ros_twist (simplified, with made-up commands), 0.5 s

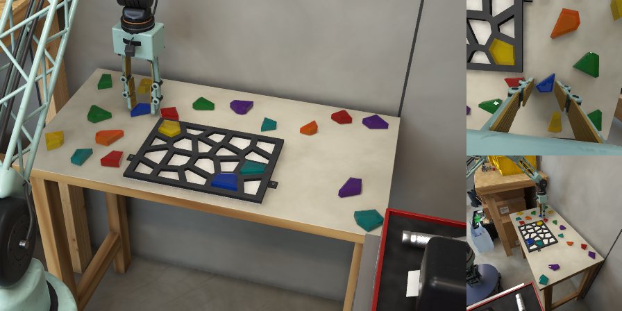R 915 92 886, 0 0 -100, 8 100 0, 60. Camera -609 -572 1935, 77 20 -60, 27 -96 2

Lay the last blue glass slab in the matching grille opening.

twist: {linear: {x: 0.000, y: 0.000, z: -0.001}, angular: {x: 0.00, y: 0.00, z: 0.00}}
gripper: {position: 0.033}
